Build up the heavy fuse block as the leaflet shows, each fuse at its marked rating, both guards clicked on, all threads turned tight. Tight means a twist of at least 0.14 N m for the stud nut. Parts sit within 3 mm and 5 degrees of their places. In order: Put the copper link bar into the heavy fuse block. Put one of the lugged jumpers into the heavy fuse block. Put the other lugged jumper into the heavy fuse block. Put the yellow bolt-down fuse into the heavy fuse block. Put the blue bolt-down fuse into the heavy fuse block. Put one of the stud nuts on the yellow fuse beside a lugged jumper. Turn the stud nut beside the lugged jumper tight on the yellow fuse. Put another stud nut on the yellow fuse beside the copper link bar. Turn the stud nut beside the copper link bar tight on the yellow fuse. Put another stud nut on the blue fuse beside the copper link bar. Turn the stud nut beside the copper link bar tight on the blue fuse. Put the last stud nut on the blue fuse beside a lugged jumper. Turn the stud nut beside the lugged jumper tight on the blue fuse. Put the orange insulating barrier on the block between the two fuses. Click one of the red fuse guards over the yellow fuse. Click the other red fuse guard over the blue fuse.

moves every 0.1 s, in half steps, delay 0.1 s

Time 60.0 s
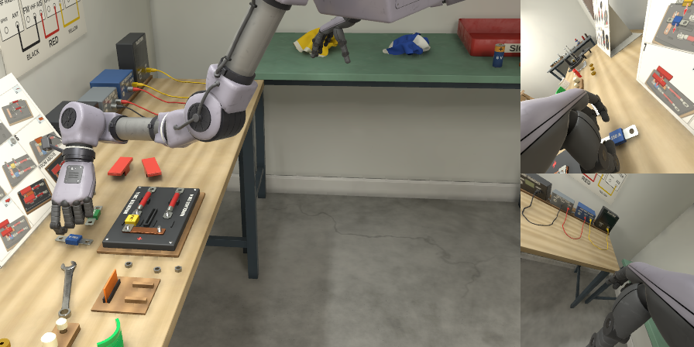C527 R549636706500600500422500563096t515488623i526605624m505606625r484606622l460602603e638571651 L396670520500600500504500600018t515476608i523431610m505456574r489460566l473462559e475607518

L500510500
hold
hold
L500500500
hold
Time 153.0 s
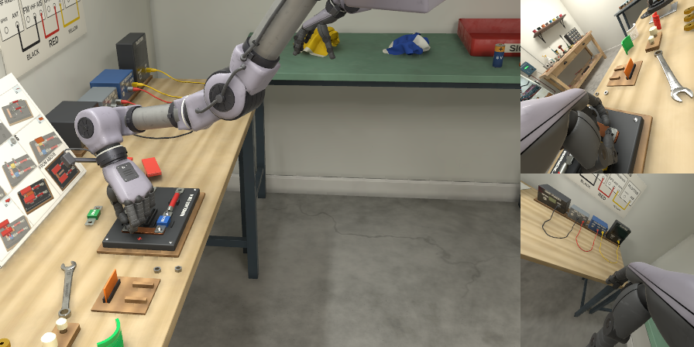C527 R536632702500600500414500550096t515488623i526605624m505606625r484606622l460602603e632567660 L426670520500600500433500574005t516468608i522439610m505457575r489460566l473462559e484597523

L500502500500504500500t499495500i499505500
L501504499500508500500t499500500i499505500
L504504499500514500500i500506500
L504504499500536500500t501497498i500504497m500500499
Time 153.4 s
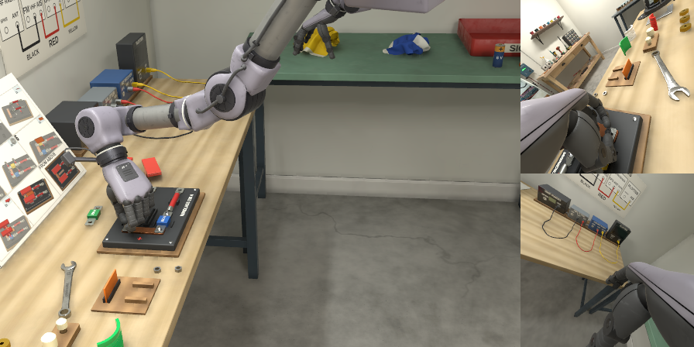C527 R536632702500600500414500550096t515488623i526605624m505606625r484606622l460602603e632567660 L426670520500600501436500576002t515467609i522443610m505457575r489460566l473462559e485598523

L501504499500576500500t501495498m500500497r500500498l500500498
L501504499500608500500t501493498i500504497r500500497
L503504497500624500500m500500497l500500498
L503504497499624501500t500494499i500505498m500500497r500499498l500500498
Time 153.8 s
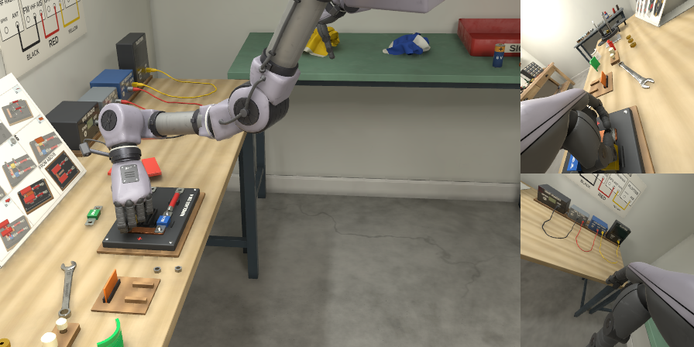C527 R536632702500600500414500550096t515488623i526605624m505606625r484606622l460602603e632567660 L425670520500600501486499599001t516466608i522444609m505457572r489460564l473462557e496603521

L501504496499626501500i500506497r500499498
L501504496499624501500t500493498m500500498r500499498l500499498
L501506496499626501500
L500506497499624501500t500492497i499507496m500499498r500500498l500499498
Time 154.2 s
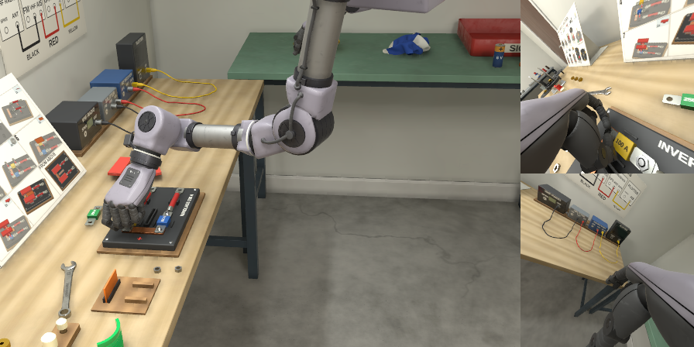C527 R536632702500600500414500550096t515488623i526605624m505606625r484606622l460602603e632567660 L425670520501600501567499574001t516466608i522444609m505457569r488459561l473462555e516610511

L499504496499624501500
L499504496499622501500
L497504497501622501500t501490497i499508496m500500498r500499499l500500499
L497504497501620501500
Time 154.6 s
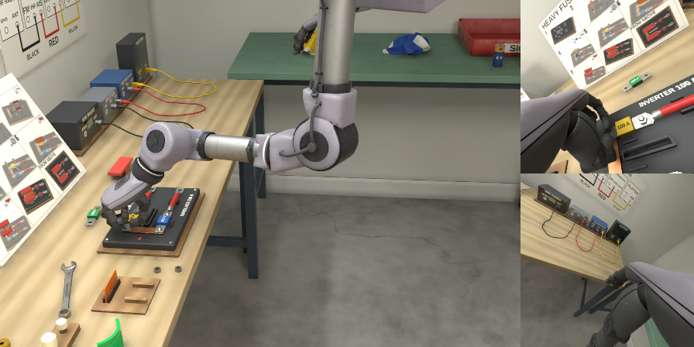C527 R536632702500600500414500550096t515488623i526605624m505606625r484606622l460602603e632566660 L425670520501600500600499498001t516466608i522444609m505456567r488459559l473461554e524610493

L497504497501620501500t501489496i499509495m500500498r500499498
L497504500501620501500
L497504500501616501500t501488496i499511494m500500499l500499499
L499506501500618500500t501487495m500500498r500500499
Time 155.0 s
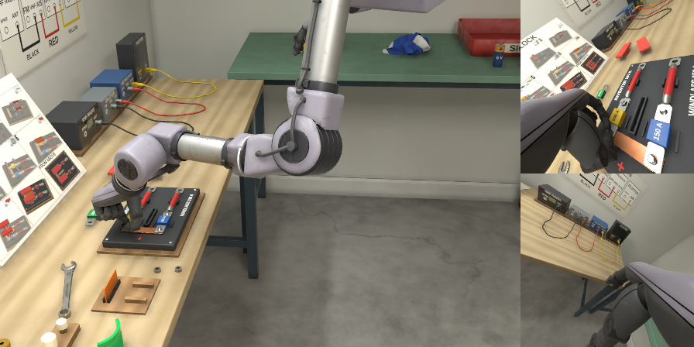C527 R536632702500600500414500550096t515488623i526605624m505606625r484606622l460602603e632567660 L424670520501600500565500424002t516467608i522444609m505456565r488458558l473461553e515605475

L501506501500620500500t501486494i499511494m500499498l500499498
L503506503501622499500
L504508501501624499500
L504508501500626500500
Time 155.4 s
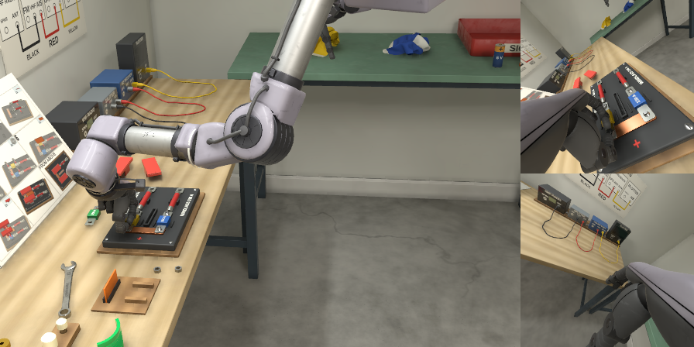C527 R536632702500600500414500550096t515488623i526605624m505606625r484606622l460602603e632567660 L424669521500600500487500401002t516466609i522444609m505455563r488458557l472460551e496600477

L504506501500624500500
L504506501500614500500r500499499
L503504503501574499500
hold
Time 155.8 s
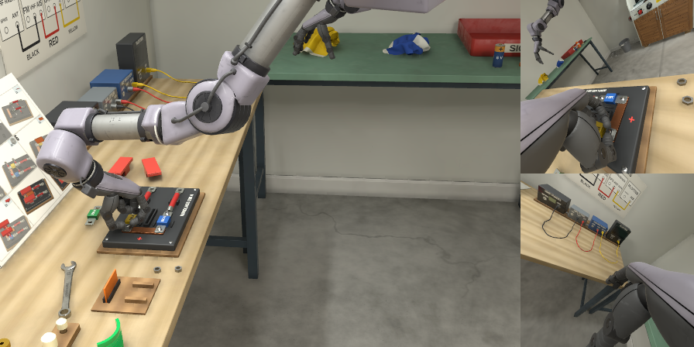C527 R536632702500600500414500550096t515488623i526605624m505606625r484606622l460602603e632567660 L425670521500600501419500441002t516466608i522444609m505455563r488457556l472460551e478595498

L501504501
hold
Lt501491496i500509495
Lt500497499i500503499
L501502501499500501500t500501500i500499500
L501500501499492501500
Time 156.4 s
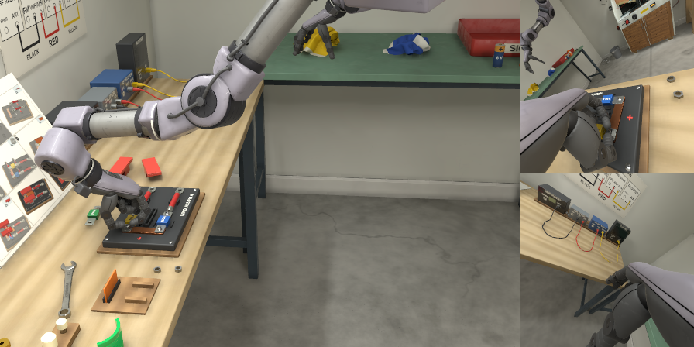C527 R536632702500600500414500550096t515488623i526605624m505606625r484606622l460602603e632567660 L425670521501600501416501445002t516466608i522444609m505455563r488457556l472460551e476594502

L499498501500474500500t500502500i500498500
L499500499500434500500i500498500
L497500497500398500500t500503500i500497500
L500500494500378500500t500501500i500497500m500501504r500502504l500501503
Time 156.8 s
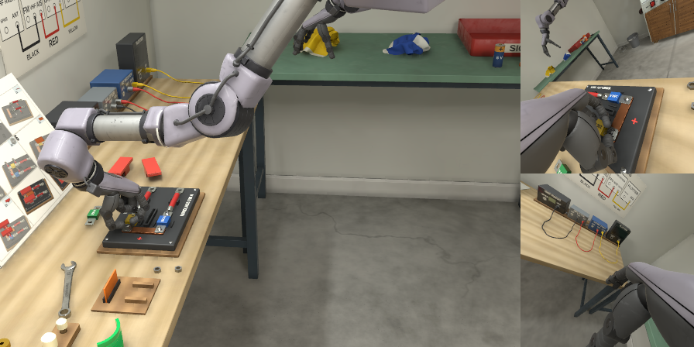C527 R536632702500600500414500550096t515488623i526605624m505606625r484606622l460602603e632566660 L425669521500600499438500422005t516468608i522442609m505455563r488457556l472460551e480596496

L497500497501374501500i500496501m500501505r500501505l500501504
L497500500501376501500m500501505r500502504l500501504
L499502499501372501500i500497501l500501502
L501502499503376503500
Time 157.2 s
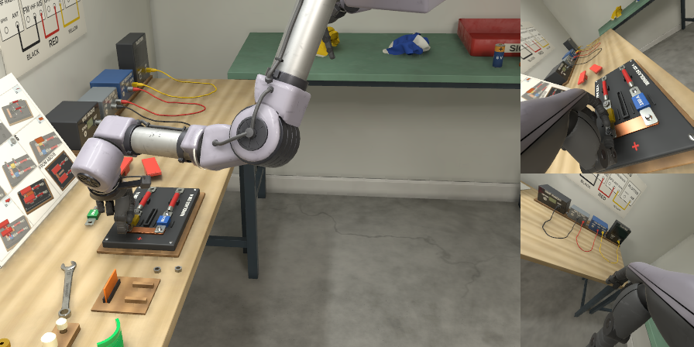C527 R536632702500600500414500550096t515488623i526605624m505606625r484606622l460602603e632566660 L424669520502600499521498402006t516469608i522440609m505456568r488459561l473461555e498600475

L500500500501378504500i500496502
L500500500500380503500
L500500500500384503500
L501502499497382503500i500501500m500500501r500500502l500500501
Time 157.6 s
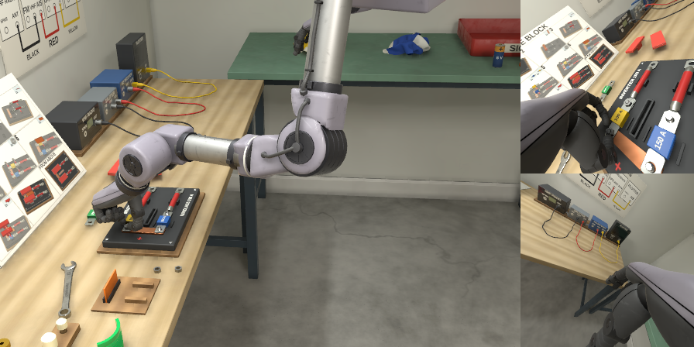C527 R536632702500600500414500550096t515488623i526605624m505606625r484606622l460602603e632567660 L424669520502600501588499452007t516469608i522437610m505456569r489459561l473462555e517606477

L504504499496378501500m500500503r500500503l500501502
L503504500496374501500m500500504r500501504l500501503
L503504500497378503500m500500504
L501502501497414503500r500500502l500500502
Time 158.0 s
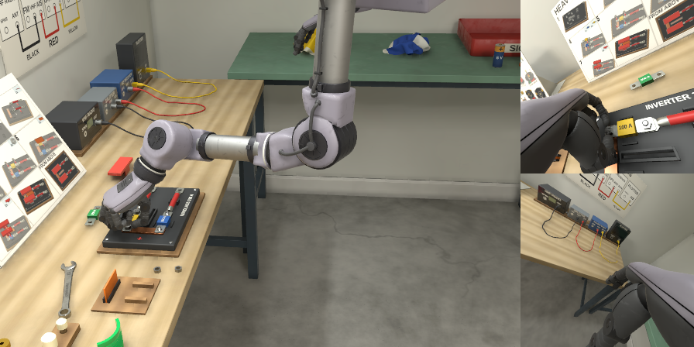C527 R536632702500600500414500550096t515488623i526605624m505606625r484606622l460602603e632567660 L425670519501600501593498536007t516469608i522438610m505456572r489460564l473462558e524611496

Lr500500501
L501500499497492500500
hold
Li500500499
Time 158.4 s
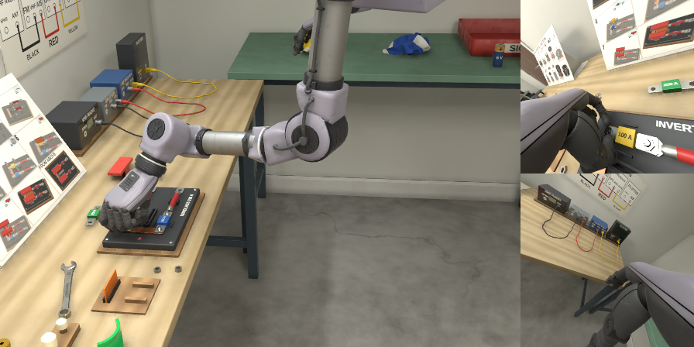C527 R536632702500600500414500550096t515488623i526605624m505606625r484606622l460602603e632567660 L425670519500600501580500560006t516469608i522438610m505456574r489460566l473462559e521611505

Li500502499
Lt500496500i500505500
hold
Lt500496500i500504500
Lt500498499i500503499
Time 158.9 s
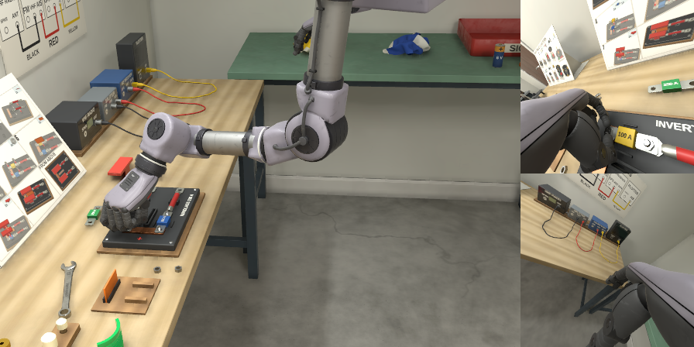C527 R536632702500600500414500550096t515488623i526605624m505606625r484606622l460602603e632567660 L425670519500600500580500560003t516467608i522442610m505456574r489460566l473462559e521611505

Lt502484492i499515490m500500498r500500498l500500499
Lt505473482i498525480m500500497r500500497l500500497
Lt507468476i498528473m500500497
Lm500500497r500500497
L499500499500506500500t507467475i498530472m500500497r500500497l500500498
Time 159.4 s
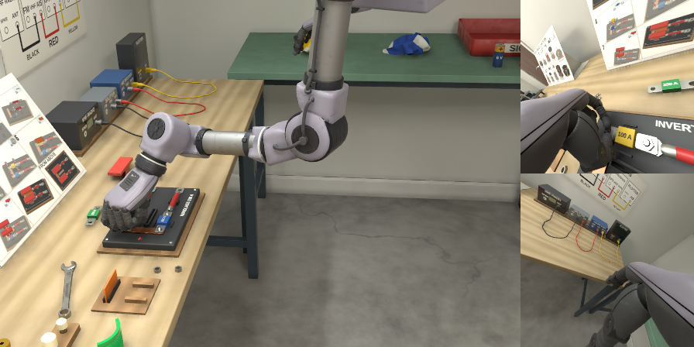C527 R536632702500600500414500550096t515488623i526605624m505606625r484606622l460602603e632567660 L425670519500600500580500560000t515465608i522443610m505456571r489460563l473462556e521611505

L497500500500518500500m500500497l500500498
L496502499500548500500m500500497r500499497l500500498
L494502500500580500500i498531471m500500497l500499498
L494502500500600500500
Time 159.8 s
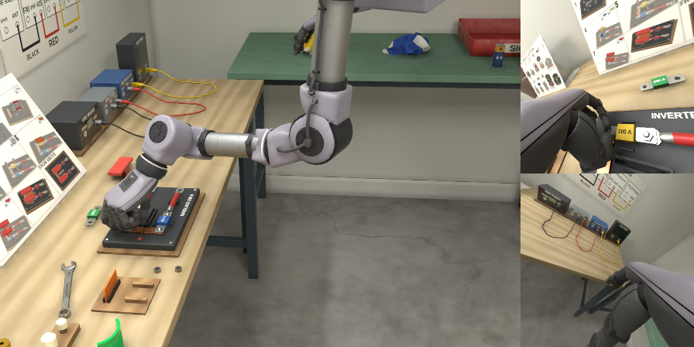C527 R536632702500600500414500550096t515488623i526605624m505606625r484606622l460602603e632567660 L425670520500600500592499540000t515464608i522442610m505456567r489459559l473462554e523611502

L494502500500604500500m500500497r500499498l500499498
L494502500501604501500
L494502503501600501500
L494500503501572501500t506469476m500499499r500499499l500499499
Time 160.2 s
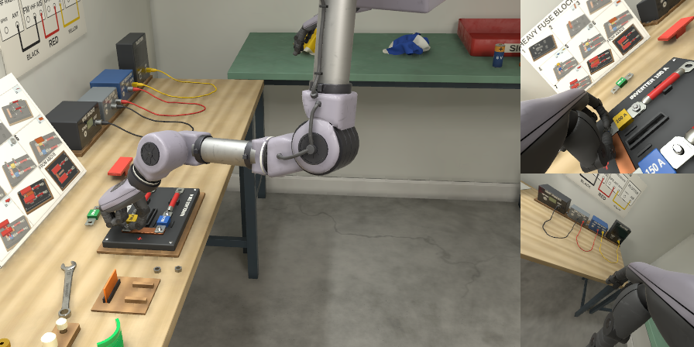C527 R536632702500600500414500550096t515488623i526605624m505606625r484606622l460602603e632567660 L425670519500600500595500469000t516464608i522442610m505456564r488458557l473461552e523609486

L496500504501532501500
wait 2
Lt504472480i498529476
Lt501487493i499514492
Lt500501500i500500501
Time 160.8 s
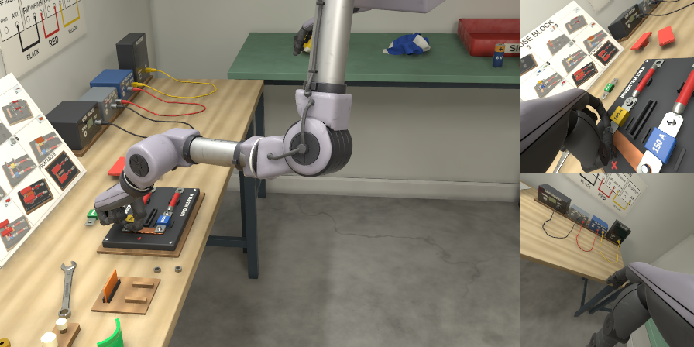C527 R536632702500600500414500550096t515488623i526605624m505606625r484606622l460602603e632567660 L425670519500600500586500450001t517464608i522442610m505455563r488457556l472460551e519607479

L497498503i500499500
L497492503i500498500
L499486501500502500500t500500499i500498500
L499484501t500501500i500497500
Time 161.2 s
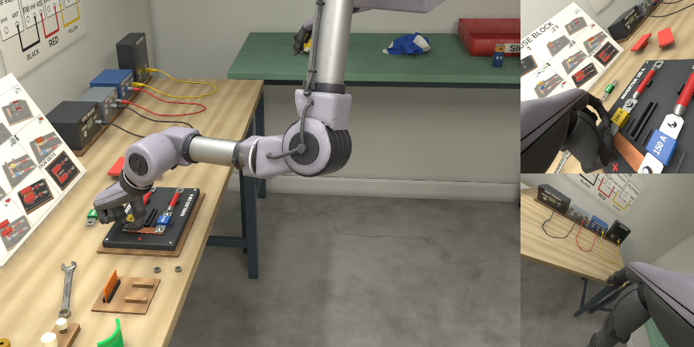C527 R536632702500600500414500550096t515488623i526605624m505606625r484606622l460602603e632567660 L424669520500600501586500449004t517467609i522441610m505455563r488457556l472460551e519607479

L500484500t500503500m500500501r500500501
L500490500m500501505r500502505l500501504
L500494500t499502500m500502507r500501505
Lt499500500m500501508r500501505l500501505
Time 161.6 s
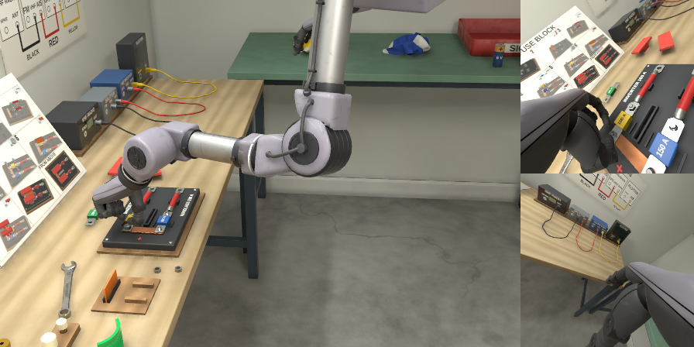C527 R536632702500600500414500550096t515488623i526605624m505606625r484606622l460602603e632567660 L424667520500600500586500448007t517469609i522438610m505456566r488459559l473461553e519606477

Lm500500506r500501505l500501504
Li500500499l500501504
Lm500500502r500501503
L500498497t500501500i500499500
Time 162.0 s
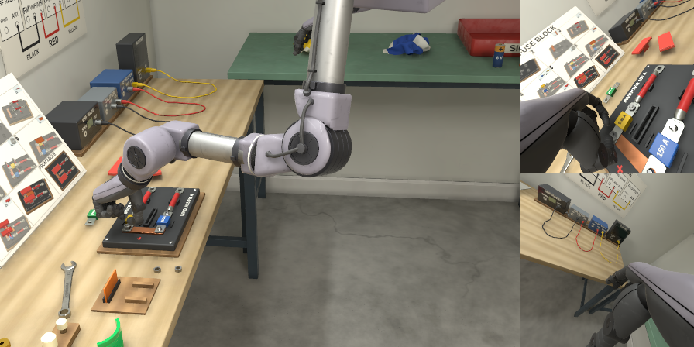C527 R536632702500600500414500550096t515488623i526605624m505606625r484606622l460602603e632567660 L424666520500600500586500448006t516469609i522438610m505456573r489460565l473462559e519606477

L502490479t500503500i500498500m500500501
L501482460i500498500
L501482449
L501486455500498500500i500499500
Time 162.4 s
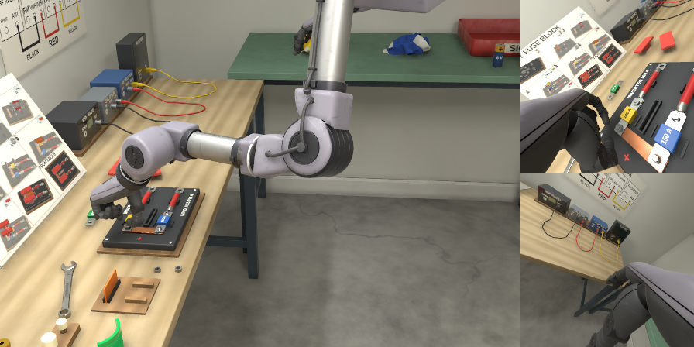C527 R536632702500600500414500550096t515488623i526605624m505606625r484606622l460602603e632566660 L424664515500600500586500448010t516471609i522436609m505457574r489460566l473462559e519604472

L501492472
L500498489
hold
hold
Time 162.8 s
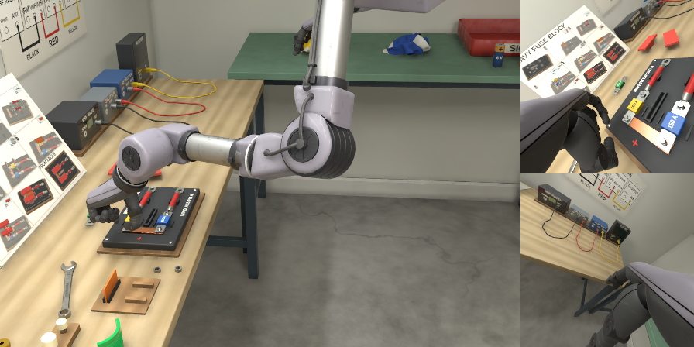C527 R536632702500600500414500550096t515488623i526605624m505606625r484606622l460602603e632566660 L424663510500600500586500449011t516472609i522436610m505457574r489460566l473462559e518601465

B499500500
B491496500
B477490500
B464485500
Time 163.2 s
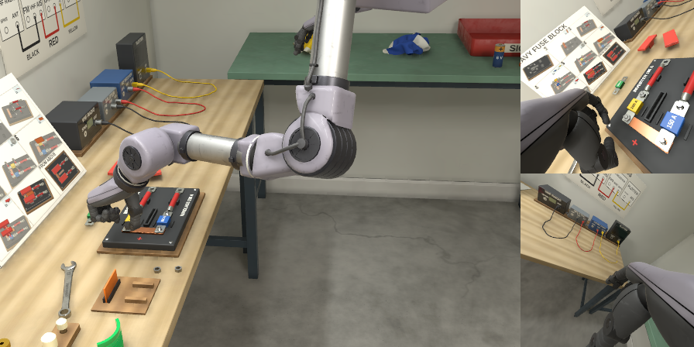C527 R538632702500600500414500550096t515488623i526605624m505606625r484606622l460602603e633567660 L426662509500600500586500449011t516472609i522436610m505457574r489460566l473462559e520601465

B460483500
B466486500
B481492500
hold
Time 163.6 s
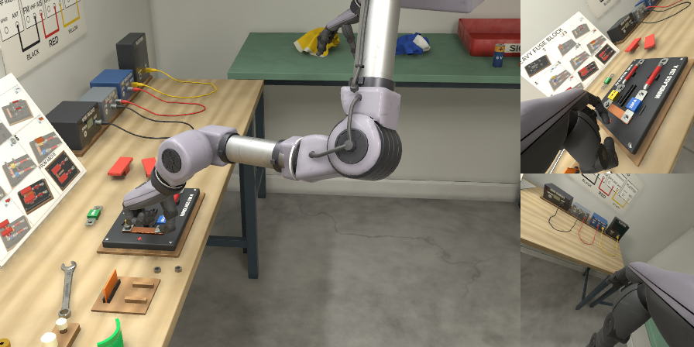C527 R555632700500600500414500550096t515488623i526605624m505606625r484606622l460602603e649567658 L443663507500600500586500449011t516472609i522436610m505457574r489460566l473462559e535601463

hold
hold
hold
hold
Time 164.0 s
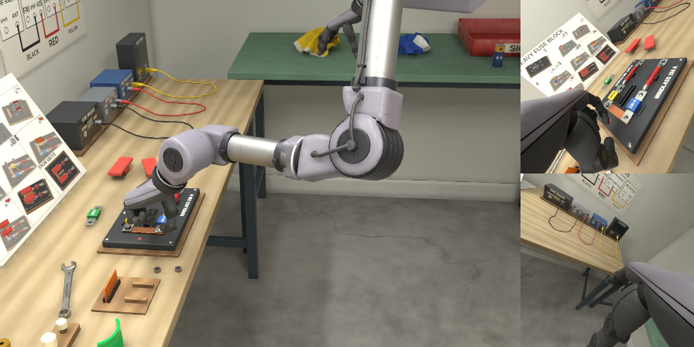C527 R555632700500600500414500550096t515488623i526605624m505606625r484606622l460602603e650567658 L443663507500600500586500449011t516472609i522436610m505457574r489460566l473462559e537601462

hold
L502506459
L503514422500498500500
L504530415
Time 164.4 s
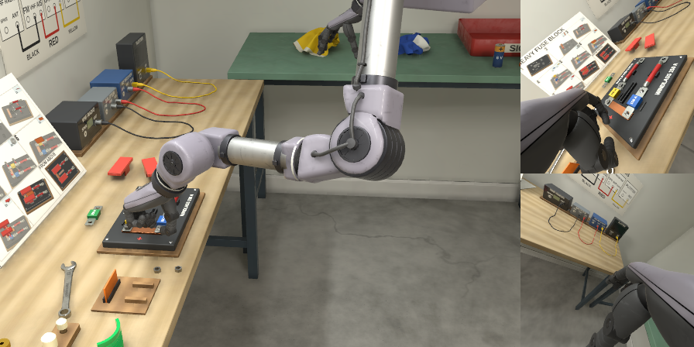C527 R555632700500600500414500550096t515488623i526605624m505606625r484606622l460602603e650567658 L443664502500600500586500449011t516472609i522436610m505457574r489460566l473462559e537599460

L501540443
L502536473
L500522492
L500510500
